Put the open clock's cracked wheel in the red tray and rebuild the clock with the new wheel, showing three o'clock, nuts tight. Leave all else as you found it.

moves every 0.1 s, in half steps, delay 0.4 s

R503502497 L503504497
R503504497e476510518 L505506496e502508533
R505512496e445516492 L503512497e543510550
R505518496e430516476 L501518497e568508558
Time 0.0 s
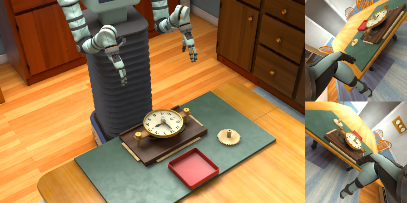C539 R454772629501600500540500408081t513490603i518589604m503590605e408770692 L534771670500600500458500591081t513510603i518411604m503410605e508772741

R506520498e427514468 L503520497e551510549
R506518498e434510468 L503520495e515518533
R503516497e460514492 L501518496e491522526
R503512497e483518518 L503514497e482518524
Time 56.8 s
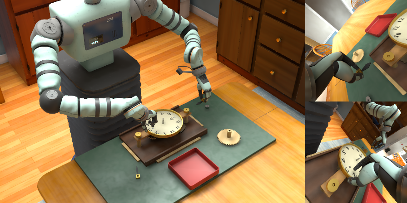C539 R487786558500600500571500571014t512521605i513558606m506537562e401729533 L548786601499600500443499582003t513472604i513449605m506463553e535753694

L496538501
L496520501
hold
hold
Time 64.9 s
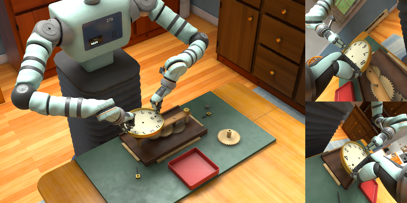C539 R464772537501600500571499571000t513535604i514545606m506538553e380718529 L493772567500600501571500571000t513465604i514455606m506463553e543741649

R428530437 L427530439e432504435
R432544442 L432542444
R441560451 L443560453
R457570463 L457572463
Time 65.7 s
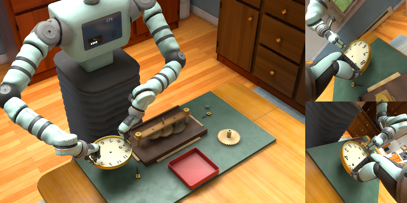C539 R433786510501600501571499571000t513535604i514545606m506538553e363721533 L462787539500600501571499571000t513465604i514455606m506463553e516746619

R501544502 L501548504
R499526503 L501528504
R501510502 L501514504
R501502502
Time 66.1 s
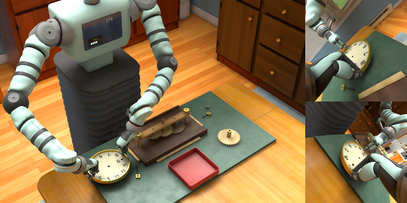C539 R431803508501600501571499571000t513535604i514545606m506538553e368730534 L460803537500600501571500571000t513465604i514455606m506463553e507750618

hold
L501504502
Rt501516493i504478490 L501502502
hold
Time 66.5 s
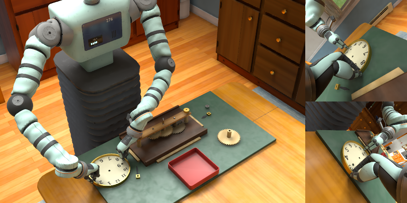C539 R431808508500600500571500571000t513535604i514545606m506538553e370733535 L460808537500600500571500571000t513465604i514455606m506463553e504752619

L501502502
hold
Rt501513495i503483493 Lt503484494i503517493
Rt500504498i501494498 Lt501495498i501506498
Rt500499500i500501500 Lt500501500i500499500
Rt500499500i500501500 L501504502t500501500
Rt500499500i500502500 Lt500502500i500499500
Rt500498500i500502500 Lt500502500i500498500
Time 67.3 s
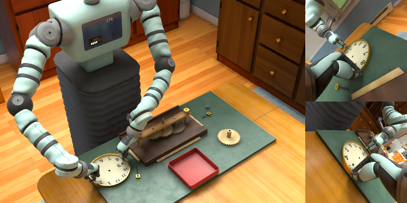C539 R431808508500600500571500571000t513535604i514545606m506538553e370733535 L460808537500600500571500571000t513465605i514455606m506463553e504752619

Rt500494500i499507499m500500501 Lt500505500i499493500m500500501
Rt500488500i499513498m500501503 Lt500510500i498487499m500500502
Rt500485501i499518498m500499505 Lt500515500i498480498m500501506
Rt500490501i500511500m500497505 Lt500511500i499480498m500501504
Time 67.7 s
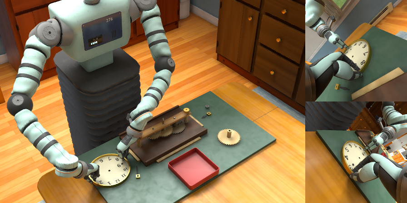C539 R430808508500600500571500571000t513533604i514547606m506538553e370733535 L460808537500600500571500571000t513468605i514454606m506463553e504752619

Rt500494500i500503501m499499506 Li500485498m500502504
Li500494500m499500504
Li500504502m499499504
R501500502 Li500507502
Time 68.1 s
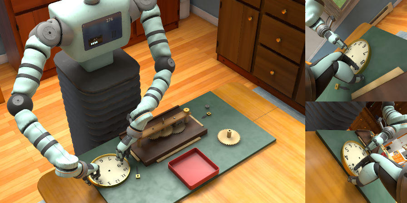C539 R431808508500600500571500571016t513521605i513562604m506537557e370733535 L460808537500600500571500571014t512479605i512440604m506463557e504752619

R501496502m500500501 L501498504i500507501
R501482502 L501480504i501506501
R501464504 L501458502i500503500
R510446513500508500500 L503436503500502500500
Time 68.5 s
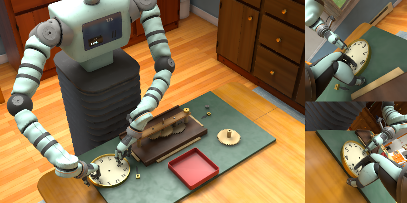C539 R431808508500600500571500571020t513517604i513562605m505537561e370733535 L460808537500600500571500571022t512483605i512432605m505464561e504752619

R522438524500520500500 L509422508500508500500
R539450544501536502500 L526418521500530500500
R557466562501552502500 L545422538500554500500
R566472570500560500500 L562440552500574500500
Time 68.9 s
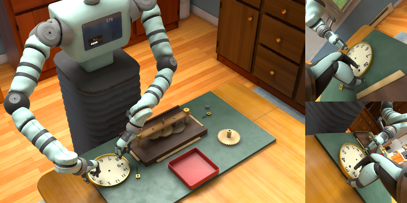C539 R431802508500600500572500570020t513517604i513562605m505537562e368731535 L460802537500600500571500571019t512483605i513438606m505463562e507751619

R566472572501560497500e495460491 L575458558503588501500
R566472572501560497500e512464486 L578472564503596501500
R564474572501560497500 L581482565503598501500
R567474573501560497500 L581486565502598499500
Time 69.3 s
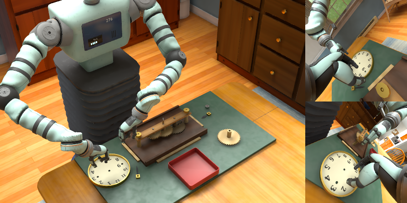C539 R441792518498600499590502544020t513517604i513562605m505537562e361724534 L467784543501600499588499547019t512483605i513439605m505463562e517745619

R568472571500560500500 L581486565500598500500
R568474569499562498500 L581492565502598499500
R565480568499562498500 L581498565502598499500
R556502558499554498500 L581502565502598499500e537440503
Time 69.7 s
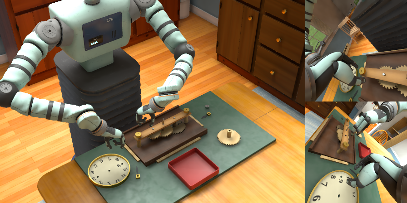C539 R455785534499600500600501500020t513517604i513562605m505537562e362718532 L485778557501600500597499476019t512483605i513439605m505463562e525737619

R544526547497542499500 L582504567502598499500e545424509
R523540528500524500500 L582508567504598499500e545426517
R507542510500508500500 L579516565504596499500e542438527
R498534501 L573528561502588499500e538460534
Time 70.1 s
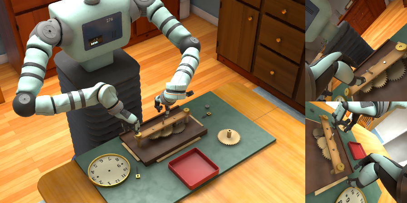C539 R470780549500600500590500456020t513517604i513562605m505537562e377731533 L503776571500600498555499417019t512483605i513439605m505463562e531729619

R498522501 L562538552502576499500e531486540
R498514501 L537548532502546499500e515516527
L512554513
L501544502
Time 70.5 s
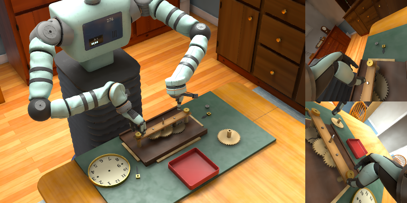C539 R475788554500600500582500442020t513517604i513562605m505537562e387741537 L520778585500600499485499401019t512483605i513439605m505463562e541716624

L497526499499500498500
L498512501
hold
hold
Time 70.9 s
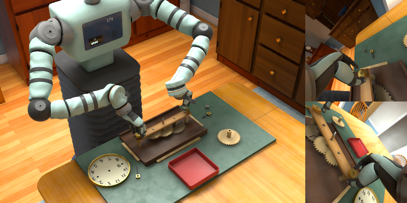C539 R475790554500600500582500443020t513517604i513562605m505537562e386742538 L527788591499600500458500409019t512483605i513439605m505463562e545719630

hold
hold
Rt500505500i500495500 Lt500494500i500505500
hold
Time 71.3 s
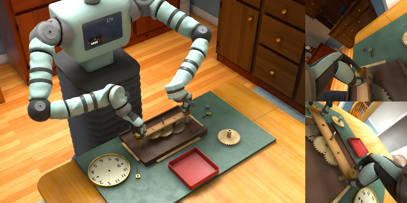C539 R474790553500600500582500443020t513517604i513562605m505537562e386742538 L527790590500600500458500409019t512483605i513439605m505463562e544722630

Ri500495500 L499502503t500494500i500505500
Rt500504500i500494500 Lt500498500i500505500
Rt500504500 Lt501492498i501507498
Ri500495499 Lt501484495i502515495m500500497
Rt501511497i502488496m500500498 Lt502477492i503520492
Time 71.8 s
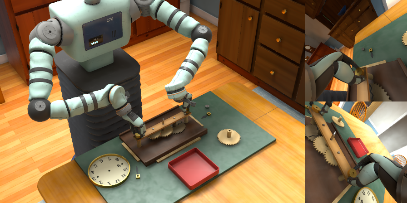C539 R475790553500600500582500443014t513521604i513558606m505537562e386742538 L527791590500600500458500409014t512479605i513442605m505463562e544722630

Rt502519494i503481493m500500497 Lt502478492
R499502503500476500500t502521493i503479492 L499502503500478500500t502481493i503517494m500500497
R499502503500436500500t502522492i503479492m500500497 L499500503500436500500t501479493i503519494
R499502503500410500500 L499500503500410500500t501482494i502516495m500500497
R499502504500400500500i504478492m500500497 L499500503500402500500t501484495i502514496
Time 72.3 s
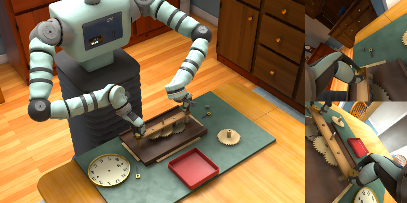C539 R475790553500600500582500443011t513522605i513555605m505537561e386742538 L527791590500600500458500409010t513477604i513445605m505463559e544722630

R499500503502414499500t501520493 L499500503498414501500t501487496i502512496m500500498
R498500501502442499500 L499500503498442501500t500491498i501508498m500500498
R501500502500466500500t503520493m500500498 L499500503500468500500i501508498m500500498
Lt501491498m500500498
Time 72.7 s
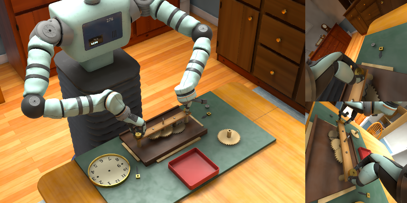C539 R475791554499600499600501491010t513524604i512556605m505537558e383733534 L527791591501600500508500400010t513477604i512444605m505463556e544720630

Lm500499498
Rt503521493m500501498
hold
R497502503500478500500t503520493i502480492 L499502503498478501500t502491498i501508498
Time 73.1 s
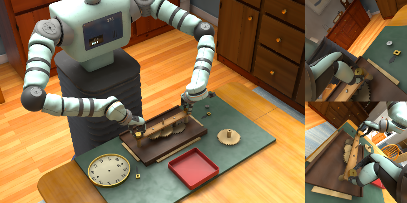C539 R475790553500600500596500529010t512523604i514555605m505537555e387721529 L527791591500600500545500411011t512477604i513444605m505463554e546720633

R496502501500442500500t503519494i502481493 L499502503498442501500t502492498i501507498
R498502501498418501500t503518494 L499502504500418500500
R499502503500404500500t502516495i503481494 L499500504500404500500t502491498
R499500504502396499500 L499500503500396500500t502490497i500509498
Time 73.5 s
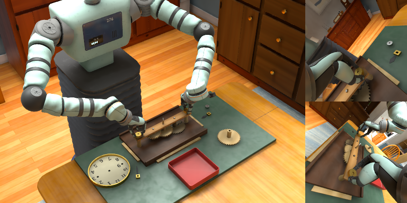C539 R475790553500600500595500532010t512523604i514555605m505538553e387721529 L527791591500600500547500412012t512477604i513444605m505462552e546720634

R499500503502392499500i503482494 L499502503500392500500t503488497i501510498
R497502503500392500500t501516495 L499500504498392501500t503487497i501512497
R497502503498392501500 L499500503498392501500t503486496i502514496e521478581
R497500503498394501500 L499502503498394501500t502485495i502516495
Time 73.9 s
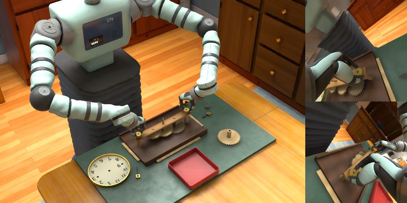C539 R475790553500600500557500582010t514524604i512556605m505538553e394721529 L527791591501600500591499459012t512477604i513444605m505462552e551721643

R497500503498396501500e584482535 L499502503498394501500
R496502501498398501500 L499502503499398498500t502486496i502515495
R496502501498408501500 L497502503500410500500e505472530
R496500501498418501500 L492500502499420503500e496520541
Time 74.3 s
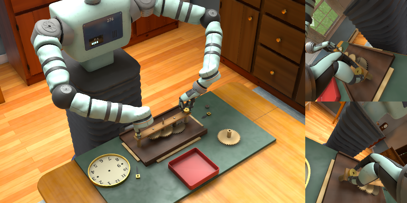C539 R475790554500600501478500597011t513523604i512555605m505538553e412724535 L527791591501600501592499539011t513476604i513443605m505462552e556719661

R496500499496418501500 L492502502498420501500e486562548
R496502499496408499500 L496502501499408498500e478580538
R496500499497400499500 L498500501499396498500
R497500499500396500500 L497500499497390497500
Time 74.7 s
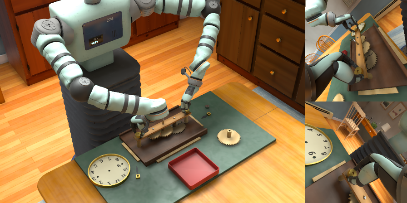C539 R475790554500600501418499557011t513523604i513555605m505538553e427723542 L527791591500600502543499590010t513475604i513443605m505462552e558713671

R497502499500394500500e494498495 L497500499499388496500
R497502499498394501500 L498500501499390498500
R497500499498408501500t500516495i503484495 L498500501499406496500
R498500501500450500500 L498500501501448496500
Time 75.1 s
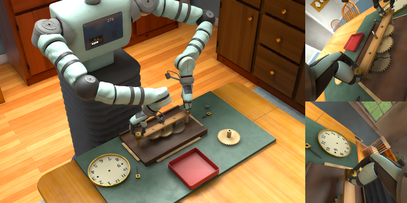C539 R475790554500600500401500487011t513523604i513555605m505538553e432723545 L527791591498600501472498596010t512475604i513442605m505462552e553729679

R498500501499486498500 L498500501
hold
L499500503499498498500
L498500501
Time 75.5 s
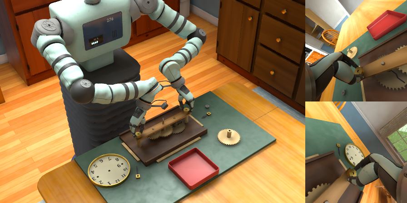C539 R475790554499600500434500425011t513523604i513555605m505538553e427726543 L527791591499600500415499553010t513475604i513443605m505462552e543748671

hold
R498502501500502500500t501511497i501489497 L498500501500502500500t500492497i501511497
R498502501500510500500t500503499i500497499 L501500502500510500500t500498500i500503500
R498500501500520500500t500499500i500501500 L501500502500520500500t500501500i500499500
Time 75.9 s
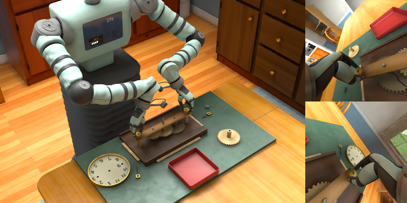C539 R475790554500600500436500423011t512523604i513555605m505538553e426727543 L527790591500600500413500550010t513475604i513443605m505462552e541750669

R498500501500536500500t500499500i500501500 L499500503500536500500t500501500i500498500e530460516
R500502500500556500500t500498500i500502500 L499502503500556500500t500501500i501498500
R500502500502578499500t501498500i501503500 L500502500500578500500t500502500i501498500
R498500501502594499500t501496500i501504500 L500502500500596500500i500498500
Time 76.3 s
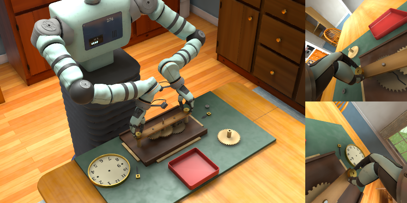C539 R475790554500600500432500427012t512522604i513556605m505538553e427726543 L527790591500600500416500555012t514477604i513443605m505462552e542749670

R498500501500600500500t501497500i500503500m500500501 L499502503501604502500i500499500
R498502501500598500500m500499504 L496500501501602502500t500503500i500501500m500501503
R497502499500590500500m500498506 L497498499499592503500t499503500i500501500m500500505e528412483
R496502499500584500500i499500500m500499506 L498498501499586503500m500500505
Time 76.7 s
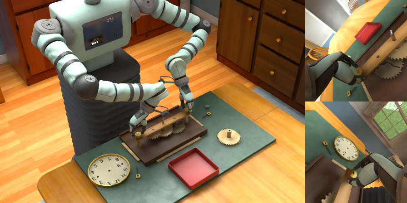C539 R475790554500600500405500469016t512519604i514559606m505538553e432722545 L527791591500600501452499588015t514479604i513440605m505462552e549739675

R496502499499580498500m500500505 L500498500498580501500m500500505
R496502501501578497500 L501500497500578500500i500499500m500501504
R498500501502580499500 L499500498500582500500m500500502
R498500501500588500500m500500501 L496498499499590503500m500500501
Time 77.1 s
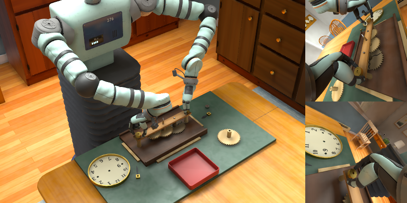C539 R475790554499600500409500540019t512517604i513561606m505536558e432720544 L527791591500600501524499597017t513481604i513440605m505463556e556721677

R496502501500596500500m500500501 L494498502501598502500m500500502
R496502499501600497500t500501500e419494462 L496500499500602500500
R496502499501602497500 L496500499500604500500
R496502499499600498500 L496500501502604499500
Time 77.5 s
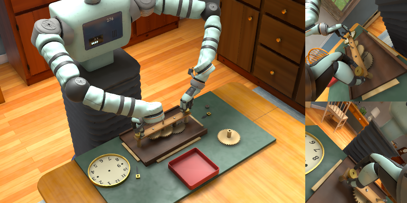C539 R475790554500600500451500587019t512517604i513561606m505536561e424721539 L528791591501600501576499565018t513482604i513439605m505463560e557715669

R496502501499600498500 L498502501502602499500
R496504501499602498500e440464481 L498502501501602497500e473492418
R498502501499598498500 L499502503499600498500
R497500503499582498500e496430489 L499502503501584497500
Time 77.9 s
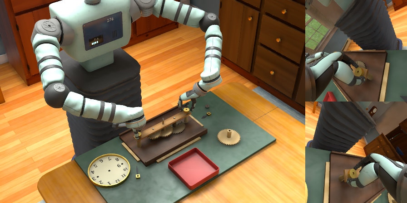C539 R475790554499600500526501597018t512518604i513561606m505536562e407721532 L527790591500600499600500492018t513482604i513439605m505463562e555721656

R496500508502566499500e490470495 L499502503501570497500
R499500511502562499500e459544504 L501502502499564498500
R500502506500576500500e444592515 L501502502499574498500
R499502498499594498500 L498500501499592498500
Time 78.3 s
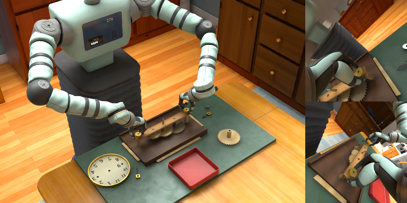C539 R475790553499600499585501552018t512518604i513561606m505536562e394713528 L527790591499600499567500426018t513482604i513439605m505463562e549721639

R499502496497602499500 L498502501499600498500
R501500497497604499500 L498502501499600498500
R503500501497604499500 L501502502499600498500
R501502502498604501500 L501502504499600498500
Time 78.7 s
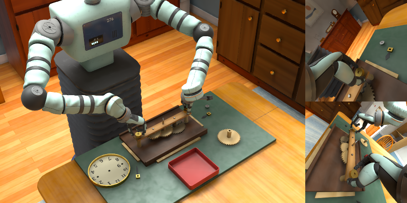C539 R474790554498600501600502500018t512518604i513561606m505536562e388720529 L527790591499600500516500401018t513482604i513439605m505463562e546721632

R501502502496604501500 L501502502500602500500e513510527
R501502504496600501500 L499504503500598500500
R499502504498566501500e546550553 L499502503499564498500
R499502503499524503500 L499502503499524498500
